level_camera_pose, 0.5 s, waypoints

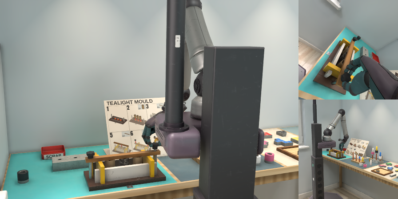R 28 429 1288, 0 100 1, -97 0 -24, 23, tips 14 28 124, 24 66 126, 6 66 125, -10 43 56, -22 42 51. Base. Camera 565, 0 19 98, 100 -1 0
R507607572500600501403500476023t500500500i500500500m500500500r500500500l500500500 B500500500

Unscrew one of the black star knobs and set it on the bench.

R509603573500600500403500475009t504529489i498485495m500486495
